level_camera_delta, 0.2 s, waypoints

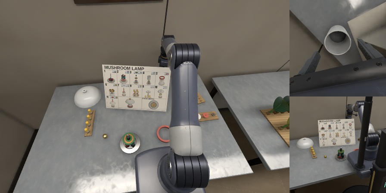R 136 605 686, 0 100 -1, -23 -1 -97, 99. Base. Head -7 53. Camera 750, 0 80 60, 100 0 0

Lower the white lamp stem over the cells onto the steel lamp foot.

R500521500500500500500 B500500500
